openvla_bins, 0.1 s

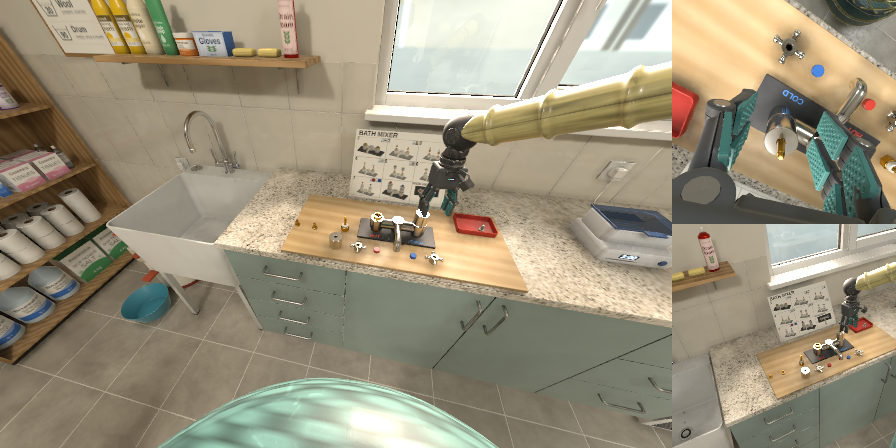R 311 -50 704, 0 75 66, -100 2 -2, 62. Base. Camera 612, 0 -75 -66

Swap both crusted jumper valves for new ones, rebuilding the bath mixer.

126 122 134 128 137 137 142 128 128 128
